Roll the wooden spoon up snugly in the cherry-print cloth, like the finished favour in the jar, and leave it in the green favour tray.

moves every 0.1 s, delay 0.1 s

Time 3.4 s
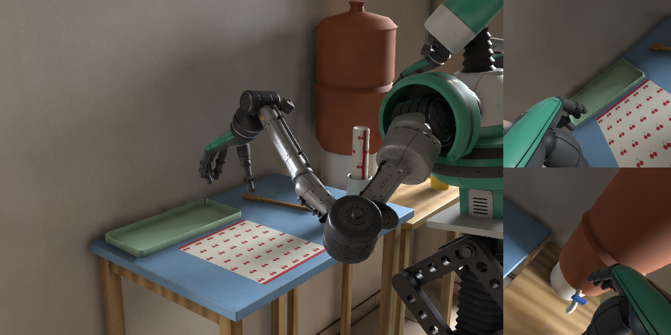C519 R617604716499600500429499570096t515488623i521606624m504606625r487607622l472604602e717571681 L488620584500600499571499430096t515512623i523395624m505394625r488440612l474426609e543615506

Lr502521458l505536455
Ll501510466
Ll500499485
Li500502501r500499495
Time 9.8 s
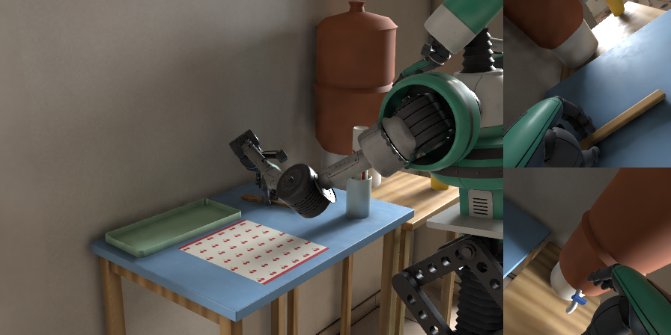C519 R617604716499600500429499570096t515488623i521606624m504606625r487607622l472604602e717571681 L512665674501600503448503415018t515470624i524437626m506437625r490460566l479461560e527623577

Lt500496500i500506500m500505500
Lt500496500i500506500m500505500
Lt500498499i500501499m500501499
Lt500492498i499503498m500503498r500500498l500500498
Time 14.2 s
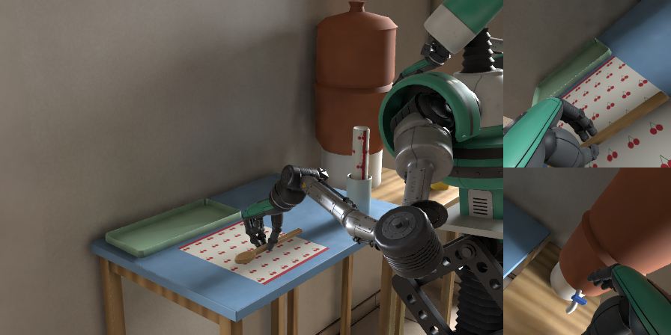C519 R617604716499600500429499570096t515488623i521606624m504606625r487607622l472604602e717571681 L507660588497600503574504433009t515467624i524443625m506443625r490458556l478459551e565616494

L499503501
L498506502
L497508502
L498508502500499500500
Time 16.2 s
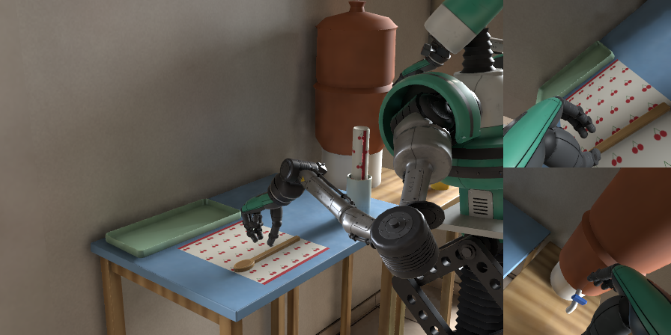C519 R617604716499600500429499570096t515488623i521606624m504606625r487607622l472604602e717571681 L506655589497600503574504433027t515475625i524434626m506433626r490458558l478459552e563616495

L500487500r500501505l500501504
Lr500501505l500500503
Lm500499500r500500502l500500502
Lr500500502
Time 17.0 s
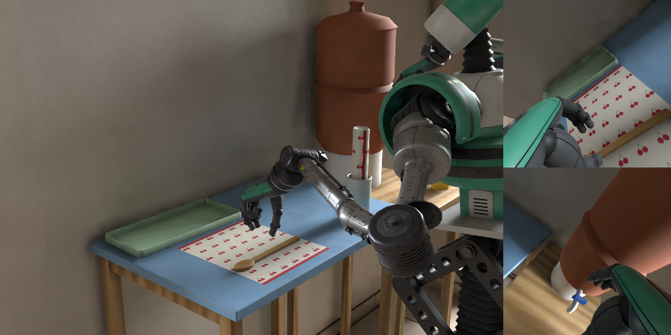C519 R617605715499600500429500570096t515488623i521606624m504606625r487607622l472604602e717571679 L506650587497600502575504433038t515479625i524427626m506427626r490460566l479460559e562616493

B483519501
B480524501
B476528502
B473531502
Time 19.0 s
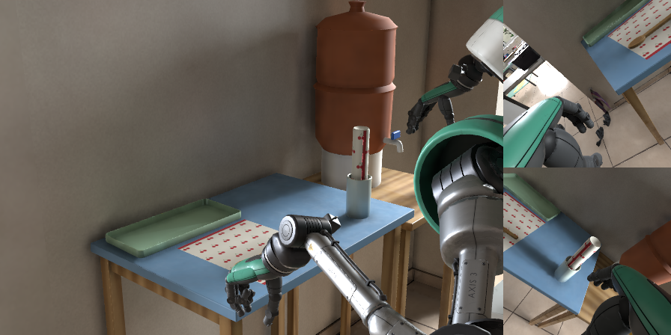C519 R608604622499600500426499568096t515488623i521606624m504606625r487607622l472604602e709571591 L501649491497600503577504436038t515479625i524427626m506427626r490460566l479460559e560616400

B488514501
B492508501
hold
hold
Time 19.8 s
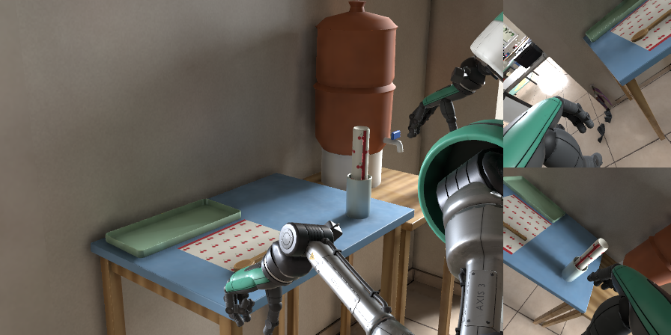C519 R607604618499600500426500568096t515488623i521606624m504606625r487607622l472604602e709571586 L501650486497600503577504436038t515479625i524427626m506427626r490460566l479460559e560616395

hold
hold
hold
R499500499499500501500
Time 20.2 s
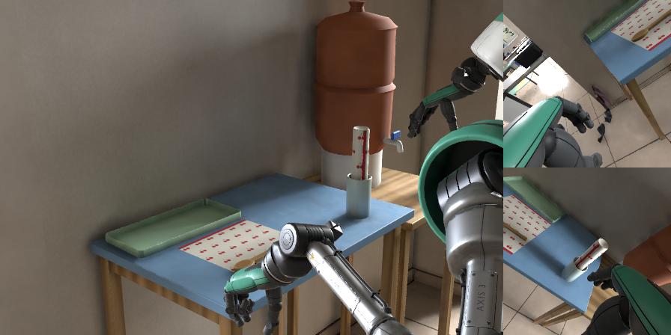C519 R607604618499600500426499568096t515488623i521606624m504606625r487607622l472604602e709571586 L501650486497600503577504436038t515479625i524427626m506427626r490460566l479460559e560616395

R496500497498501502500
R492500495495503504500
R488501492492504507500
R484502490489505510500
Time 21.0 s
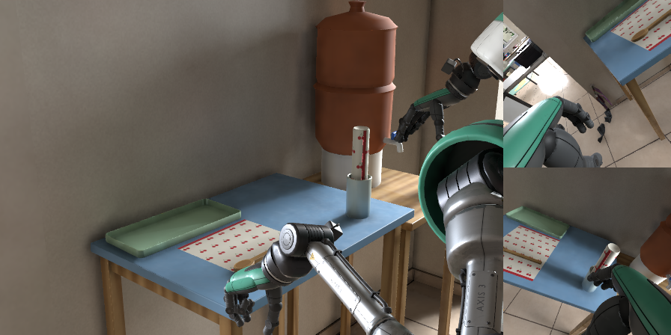C519 R594604608474592472436505577096t515488623i521606624m504606625r487607622l472604602e706573589 L501650486497600503577504436038t515479625i524427626m506427626r490460566l479460559e560616395

R469494478472513517500
R468491477468514518500
R467488478463516518500
R468485479459517517500
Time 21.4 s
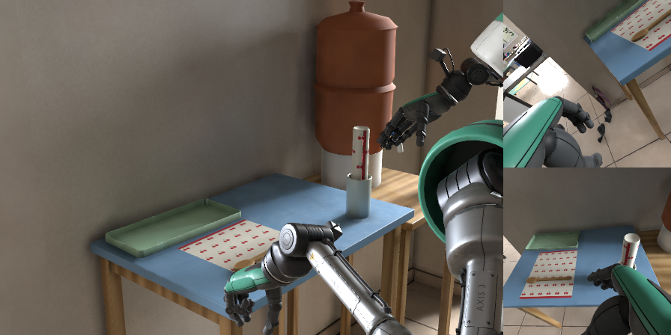C519 R582601599450569448447523581096t515488623i521606624m504606625r487607622l472604602e704575592 L501650486497600503577504436038t515479625i524427626m506427626r490460566l479460559e560616395

R469483482455518516500
R470481486452518515500
R471480489448518513500
R474480494444518512500
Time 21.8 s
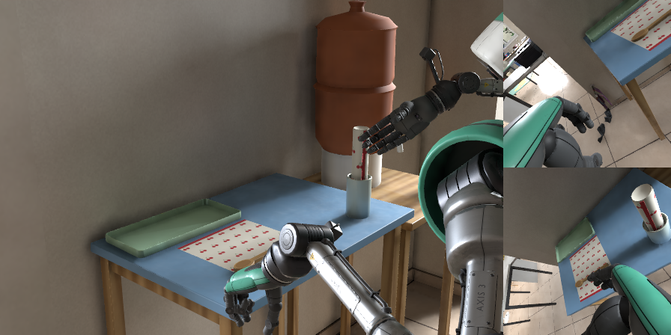C519 R567590591423508437457567560096t515488623i521606624m504606625r487607622l472604602e699580596 L501650486497600503577504436038t515479625i524427626m506427626r490460566l479460559e560616395

R476481499441518510500
R478485505439517508500
R480489509437516507500
R483495513435515506500
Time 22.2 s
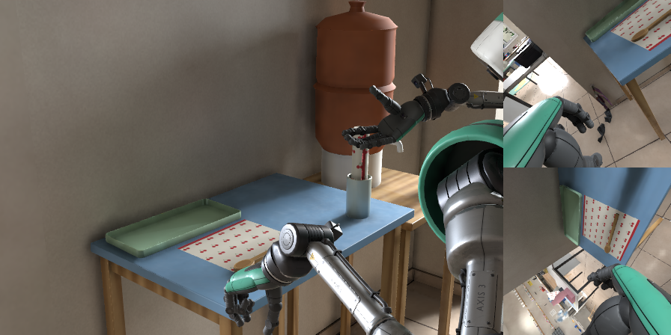C519 R558582593414461467456590508096t515488623i521606624m504606625r487607622l472604602e695583599 L501650486497600503577504436038t515479625i524427626m506427626r490460566l479460559e560616395

R485500516434514505500
R487506518434512505500
R488512517434511505500
R489519517434511505500e488514505
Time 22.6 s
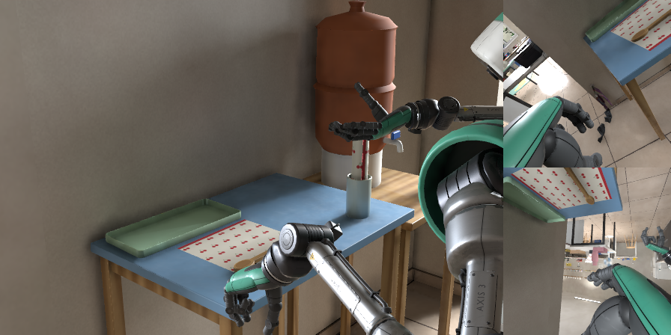C519 R552582602417453528446560442096t515488623i521606624m504606625r487607622l472604602e690588601 L501650486497600503577504436038t515479625i524427626m506427626r490460566l479460559e560616395

R491522515436510505500
R492525512438510506500
R494529510439510506500e489514502
R495531508442510506500e489511502
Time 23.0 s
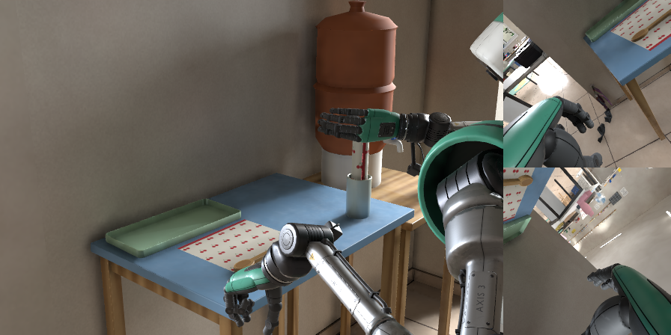C519 R548596610427500568433483428096t515488623i521606624m504606625r487607622l472604602e684596603 L501650486497600503577504436038t515479625i524427626m506427626r490460566l479460559e560616395

R496531505445510507500e490511501
R497532503448511507500e490512501
R498531501452511507500e491512500
R498530499456511507500e491512500
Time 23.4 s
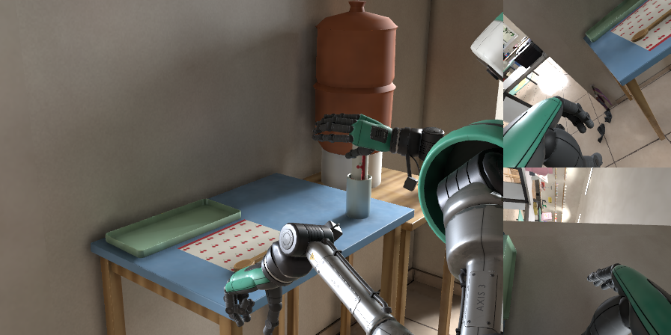C519 R547608612434539564429439464096t515488623i521606624m504606625r487607622l472604602e681600603 L501650486497600503577504436038t515479625i524427626m506427626r490460566l479460559e560616395

R499528498460511506500e492510499
R500526497464511505500e493508500
R501523497468511505500e494507500
R501521497472510505500e494508499
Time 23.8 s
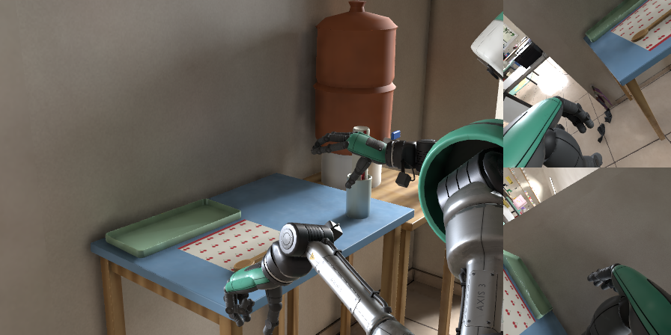C519 R547621610438565544433427514096t515488623i521606624m504606625r487607622l472604602e678604603 L501650486497600503577504436038t515479625i524427626m506427626r490460566l479460559e560616395

R501518497477509504500e495508499
R501514497481508503500e496506499
R501512497485506502500e497504500
R501508498490504502500
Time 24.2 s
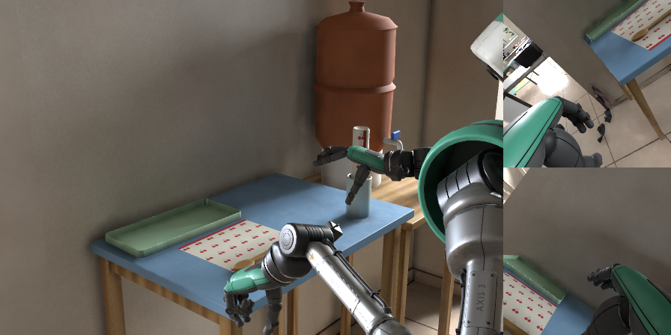C519 R547629609438574528441434546096t515488623i521606624m504606625r487607622l472604602e675607603 L501650486497600503577504436038t515479625i524427626m506427626r490460566l479460559e560616395

R501505499494503501500
hold
hold
R500500500500500500500
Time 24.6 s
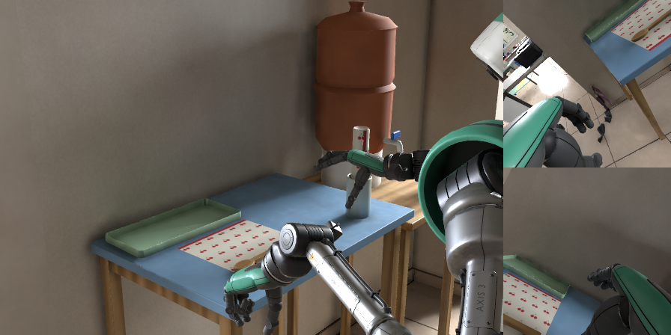C519 R548630608439575525443436551096t515488623i521606624m504606625r487607622l472604602e675608602 L501650486497600503577504436038t515479625i524427626m506427626r490460566l479460559e560616395

Lt500502500i500497500m500502499
Lt499510501i498488501m499514491
Lt500521501i496479501m499525475
Lt500525500i493475499m500523462
Lt500522497i494482497m502513462
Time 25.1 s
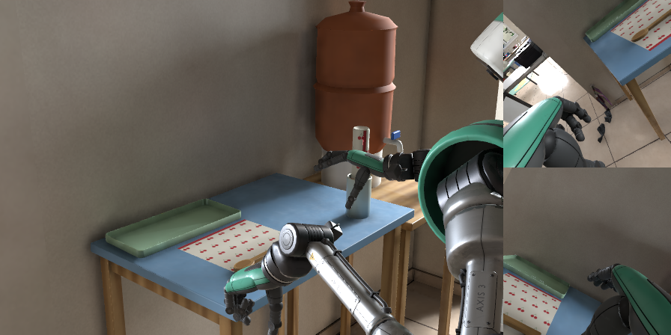C519 R548630608438575525443436552096t515488623i521606624m504606625r487607622l472604602e675608602 L501650486497600503577504436056t515499626i519405627m505452599r490460566l479460559e560616395

Lt500513497i496490497
hold
Lm500501497
hold
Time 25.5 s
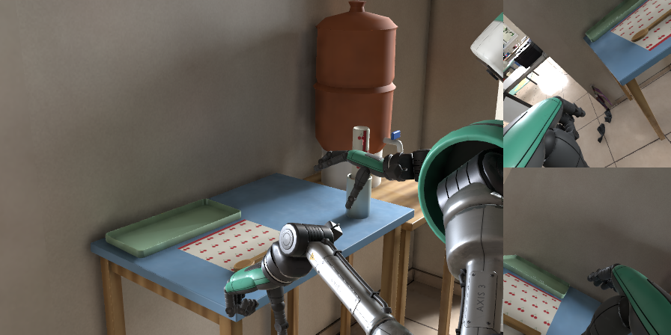C519 R548630608438575525443436551096t515488623i521606624m504606625r487607622l472604602e675608602 L501650486497600503577504436071t515512623i515397625m506456575r490460566l479460559e560616395

hold
Ri499500500m500487500r500495501
Ri496500500m500461491r500472499l501485506
Ri495500500m501444468r501440477l505454502
Ri496500500m502456454r502443452l507438477
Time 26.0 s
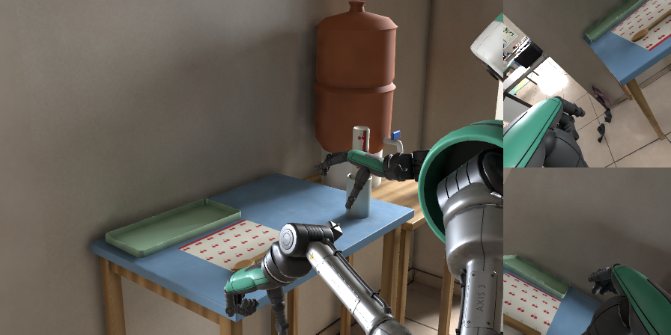C519 R548630608438575525443436551082t515488623i517606624m504564613r485570618l473583609e675608602 L501650486497600503577504436071t515512623i515396624m506456575r490460566l479460559e560616395

Rm502480462r505470449l506455454
Rm501495481r502495470l504484459
Rr500500490
Rr500500498l501500497
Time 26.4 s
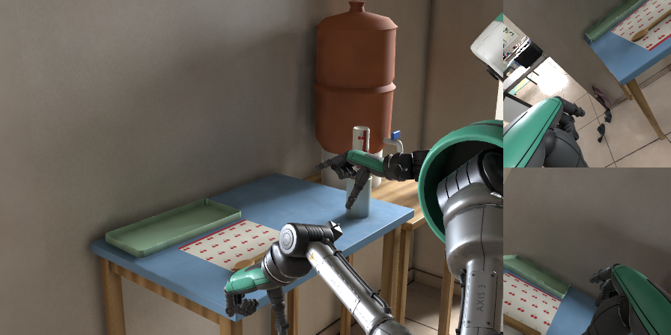C519 R548630608438575525443436551072t515488623i516605624m506543575r490541567l478538562e675608602 L501650486497600503577504436071t515512623i515396624m506456575r490460566l479460559e560616395

Rr500500499l501501498
Rt500502501i499494502r500500499 L500500501t500494502i500502501
R497503497497500496500t500507501i500488501l500501498 L502500518501500498500t500487502i499507501
R494508494493500492500t500512501i500485501 L504499538502501497500t500484501i499512501
R491512493490500489500t500514501i500489500 L505499552502501496500i500512500
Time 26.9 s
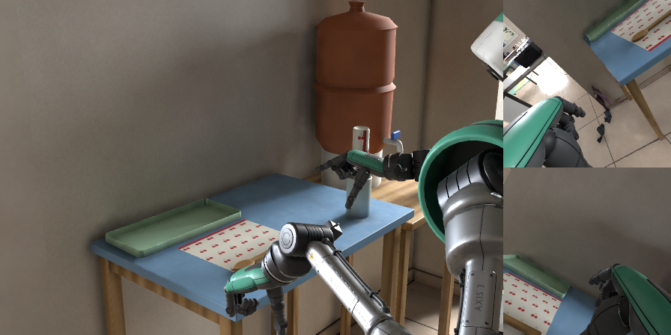C519 R547631607441577523441439553063t515491624i515595626m506543575r490540566l479539560e673608603 L502650491498600504577503436059t515503625i515402626m506456575r490460566l479460559e552614397

R491513492489500489500i500496500 L506499555502501495500t500501500i500501500
R492511493491500490500i500498500 L504499547502500496500t500494500i500507500m500500498r500500499l500500499
R494509493492500491500t500502498 L503499537502500497500t500497500i500503500m500500499r499500500l500501501e470501529
R495507493493500492500t500501500i500492500m500500499r500500499l500500499 L503500533503500497500t500496500l500501500e488530532
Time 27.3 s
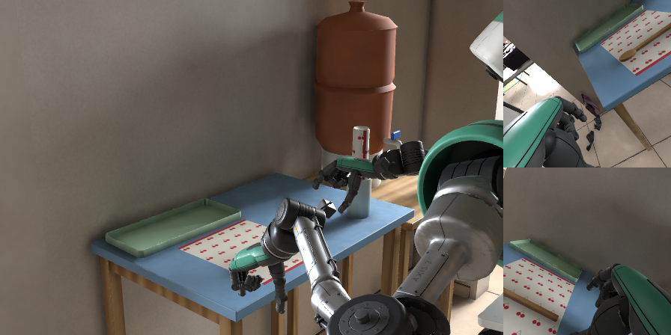C519 R544636604452587513434454560046t515504625i515588626m506543575r490540566l479539560e667609604 L503650509503600505576501435049t515497625i515410626m506456574r490460566l479460559e533606406

R494508493492500492500t500501500i499500500r499500500l501500500 L505500540503500496500t501490500i501508500m500500498r500500497l500500498e493543541
R492511493491500490500t500501500i500502500l501500500 L505500547503500496500t501486499i501512499m500500497l501500497e492541550
R491512493490500489500r500500501l500500501 L505499553503501496500t500503500i500498500m500500499r501500500l501500500
R491513493490500488500 L506500554503501496500t499509500m500500503r500500502l500500502
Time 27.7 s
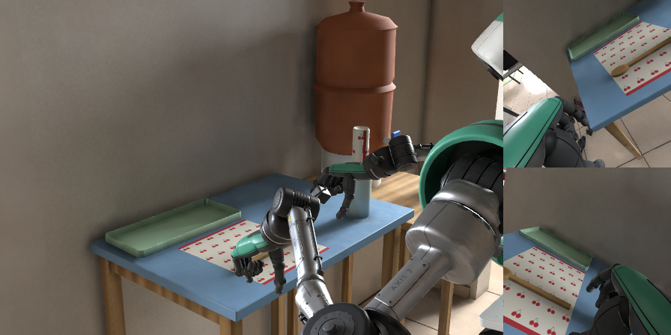C519 R542640601463593503429470564044t515506625i515586626m506543574r490540566l479539560e661609605 L505649525508599508576499435032t516485625i516421626m506456572r490460564l479461557e528620422

R492513492490500489500e478498501 L506499554503501496500m500500503l500500502
R492513492490500489500 L506499553503501496500
R492515492491500490500l500500499 L505502552503501496500l500500501
R492518492491500490500 L505505549502501496500
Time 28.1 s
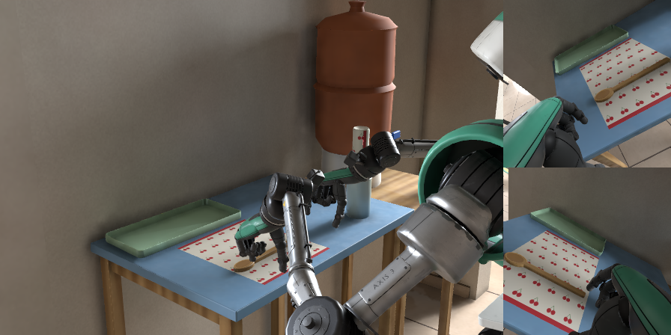C519 R539647597480597487426494567044t515506625i515587626m506543574r490540566l479539560e649609605 L508649550515598511574496433044t515494625i515413626m506456574r490460566l479461559e526630450

R495522495494500493500 L504513537502500497500
R498524498497500496500 L502521521
R500518499 L500520507
R500507498 L500510500
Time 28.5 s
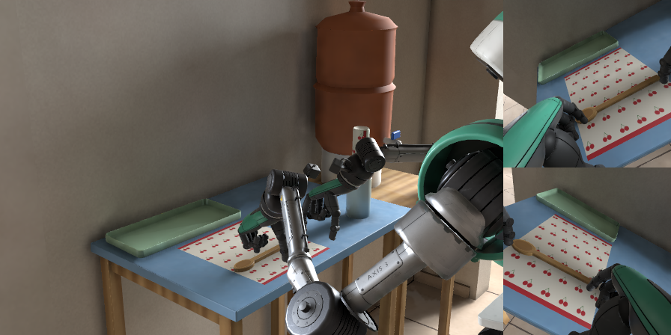C519 R537656595489597480426505567044t515506625i515587626m506543574r490540566l478539559e646612603 L509655564519597512574494433045t515494625i515413626m506456574r490460566l479461560e528633459

hold
hold
R499508503 L501506501
R498516505 L503512501
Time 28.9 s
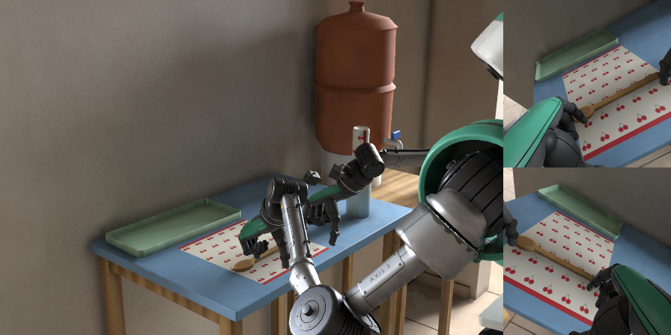C519 R537657594489597480426505567044t515506625i515587626m506543574r490540566l478539559e646612603 L509657564518597513574495433045t515494625i515413626m506456574r490460566l479461560e528633459

R499518504 L503515501
R500513501 L501513500
R500509499 L500509500
R500506499 L500506499
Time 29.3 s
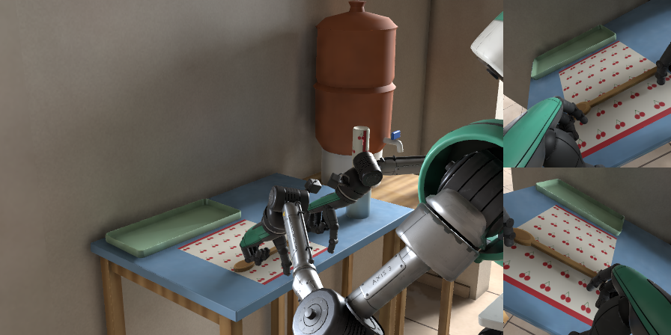C519 R537664596489597480426505567044t515506625i515587626m506543574r490540566l478539559e646615602 L510662564519597513574495433045t515494625i515413626m506456574r490460566l479461560e530635458

R500504500 L500503500
hold
R500504500499500499500
L499500500
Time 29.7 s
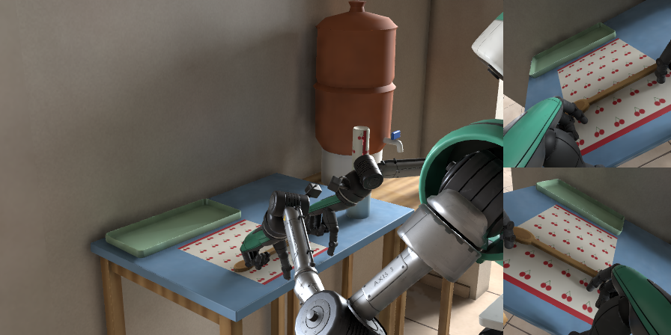C519 R536664596488597481426504567044t515506625i515587625m506543574r490540566l478539559e646615602 L510664564518597513574495433045t515494625i515413626m506456574r490460566l479461560e530635458

Ri500501500
hold
hold
Ri500502500 L500502501
L500503501
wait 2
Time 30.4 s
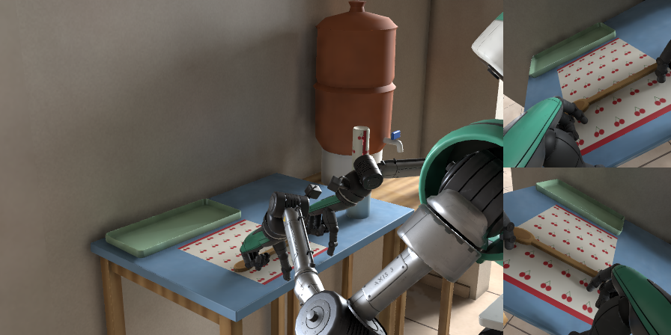C519 R536664596488597481426504567044t515506625i515587625m506543574r490540566l478539559e646615602 L510664564518597513574495433045t515494625i515413626m506456574r490460566l479461560e530635458

hold
L500502500
Ri500503500 L500503500
hold
hold
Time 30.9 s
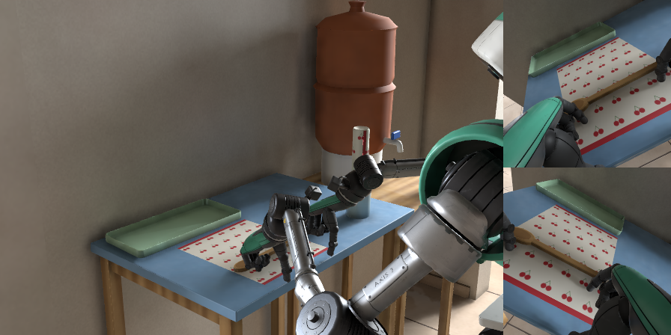C519 R536664596488597481426504567044t515506625i515587625m506543574r490540566l478539559e646615602 L510665564518597514574495433045t515494625i515413626m506456574r490460566l479461560e531635458

R501504499 L500503499
R502504498 L501505497
R507505493501500501500 L506506493501500501500
R513506488503500503500 L512507488503500504500i499500500
R517507484505500506500e521503500 L517508484505500506500i499503500
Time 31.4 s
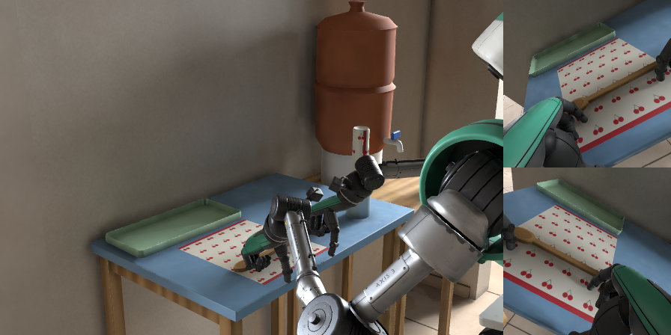C519 R538664594486597482426501567046t515506625i515592625m506543574r490540566l478539559e649616602 L511665563516597516574498433047t515494625i516408625m506456574r490460566l479461560e532636453

R519507482506500507500i500495501 L519508482506500507500i499506500
R519506482507499507500i500494501 L519508482506500507500i500507500
R518506484506500506500i500493501 L517507484506500507500i500507500
R513505488505500505500i500493500 L513506488504500505500i500507500
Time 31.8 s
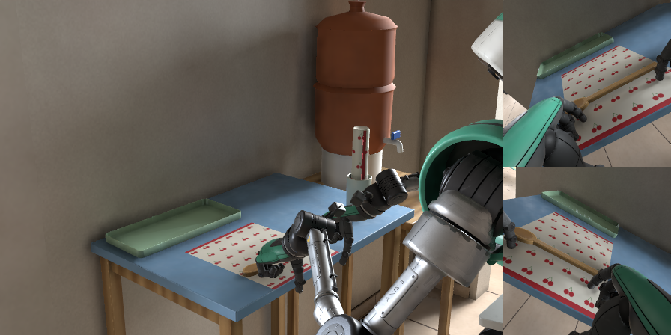C519 R545666588476597492426487566046t515506624i515591625m506543574r490540566l478539559e658618601 L518667556505597525573513433046t515494625i515410625m506456574r490460566l479461560e537638441

R509504492503500504500i500493500 L509505493503500503500e504500487
R505504496503500504500 L505505496503500503500i500506500
R503505498504500505500 L502506498504500505500
R504503497508500508500i499495500 L502504498507500508500
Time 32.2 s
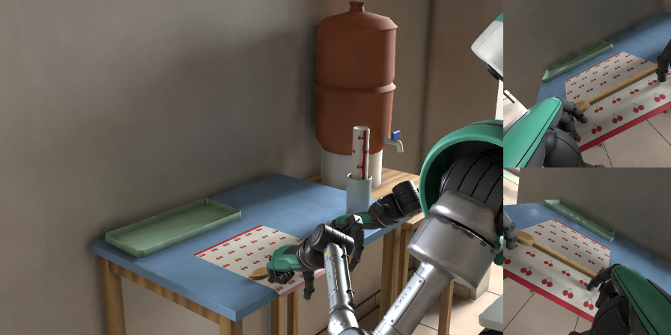C519 R547667586468595498428478565044t515506624i515588625m506543574r490540566l478539559e662620599 L521668554499595532572523435045t515494625i515412625m506456574r490460566l479461560e539639436

R505500495511500511500 L503502497510500512500
R504501495513500514500 L502502497512500514500i500504501
R502504497513500515500i500502500e510511490 L500504499513500515500i500500501
R500507500513500515500i501504500 L499507501514499515500i500497501
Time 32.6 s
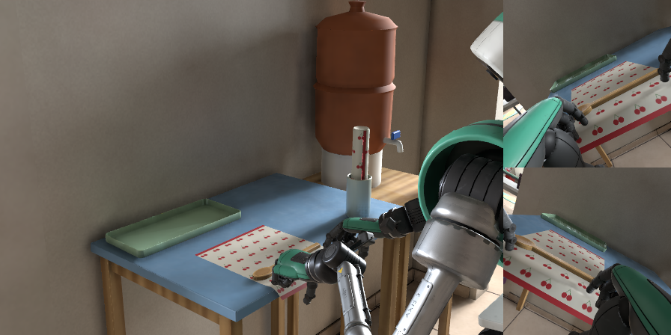C519 R548668585454588512433456560042t515506624i514583625m506543574r490540566l478539559e667624596 L521669554484588545567543439043t515494625i515417625m506456574r490460566l479461560e547641430

R497506502513500515500 L498507502514500514500i500496500e533512494
R495504504513500514500 L495505504513500514500e532512499
R493501506512500513500 L493502506511500513500
R490498508508499509500 L492499508508500509500
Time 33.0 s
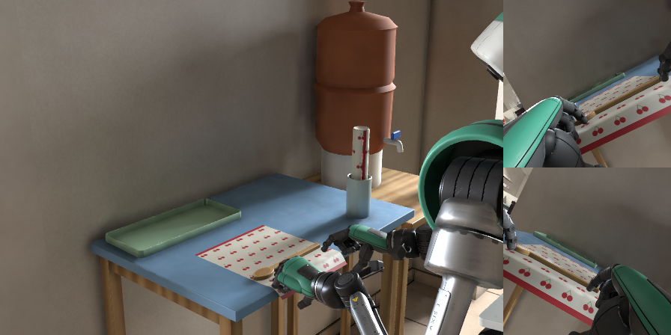C519 R546669587437573527444434550044t515506624i515587625m506543574r490540566l478539559e667629591 L519670556467573560556566450045t515494625i515413626m506456574r490460566l479461560e560646430

R489495509 L490496509
R493495507501500502500 L492495507
hold
hold
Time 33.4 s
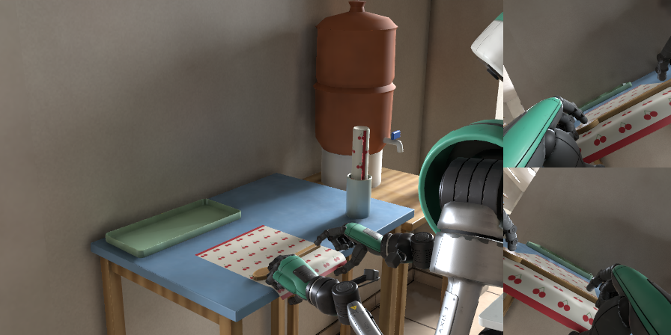C519 R543667590433568530448428547044t515506624i515587625m506543574r490540566l478539559e666629591 L516668559463568564552572453045t515494625i515413626m506456574r490460566l479461560e561647433

R500499499
hold
hold
hold
hold
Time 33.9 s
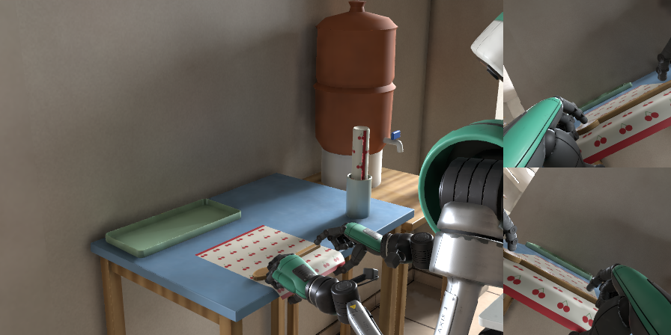C519 R543667590433568530449428547044t515506624i515587625m506543574r490540566l478539559e666630591 L516668559463568564552572453045t515494625i515413626m506456574r490460566l479461560e561647433

Ri500499500 Lt500501500i500499500
R498499500t500504500i500495500 L498499499t500497500i500504500
R497498499 L497498499i500504500
R498496499t500504500i500495500 L498496498i500504500
R501495498t500504500i500495500 L501495498t500497500i500504500
R503494498i500495500 L503495497t500497500i500504500
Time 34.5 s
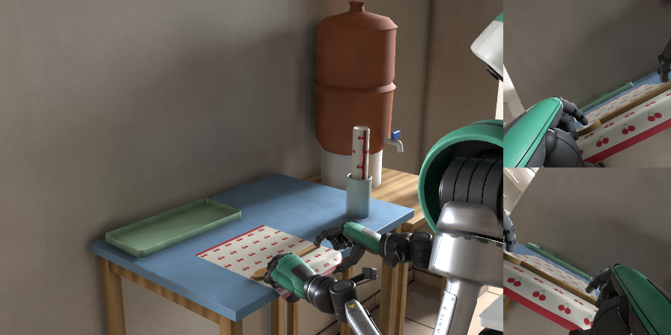C519 R542667589433568530449428547038t515510625i515582625m506543574r490540566l478539559e665630591 L515668558463568564552572453040t515492625i515416626m506456574r490460566l479461560e560647432

R504495497t500503500i500495500 L504495497i500504500
R504495497t500504500i500495500 L504495497t500497500i500505500
R503496497t500504500i500495500 L504496497t500497500i500505500
R503497497t500504500i500495500 L503497497t500496500i500506500
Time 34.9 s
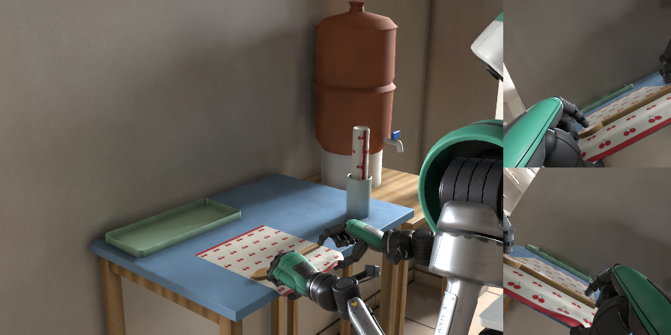C519 R544664588433568530449428547029t515515624i515575625m506543574r490540566l478539559e667629591 L516666557463568563552572453033t514488625i515423626m506456574r490460566l479461560e560646430

R503498497t500504500i500495500 L503498497t500496500i500506500
R503498497t500504500i500495500 L503498497t500496500i500506500
R503499497t500505500i500495500 L503499497t500496500i500506500
R503500497t500505500i500495500 L503500498t500495500i500506500
